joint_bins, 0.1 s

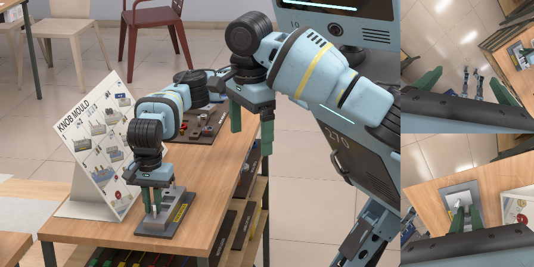R joints 114 25 -85 75 85 -92 1, 601 -148 52, 0 0 -100, 75 -66 0, 15. L joints 149 32 -85 79 -67 115 -126, 508 200 365, 1 0 -100, 0 -100 0, 110. Torso joints 387. Base. Camera 1074 1230 920, -37 -83 -42, -90 43 -5

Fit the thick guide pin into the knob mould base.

128 128 128 129 127 128 129 64 128 128 128 128 128 128 128 255 128 128 128 128
